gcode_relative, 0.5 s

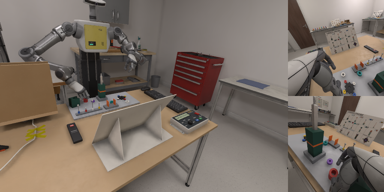R 551 -261 49, -12 32 -94, 94 34 0, 26, tips 15 21 122, 17 79 124, 7 47 80, -11 43 71. L 597 79 245, 0 -40 -91, -100 0 0, 23, tips 15 -23 122, 17 -78 124, 7 -47 80, -11 -43 71. Base. Camera 1585 -525 557, -70 58 -42, 60 80 10

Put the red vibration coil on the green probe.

T1 G91 G1 X-1.0 Y2.5 Z-21.1 A0.0 B0.0 C0.0 S22.4
T1 M100 (thumb) 0.2 4.1 -0.4
T1 M100 (index) 0.5 1.2 -0.2
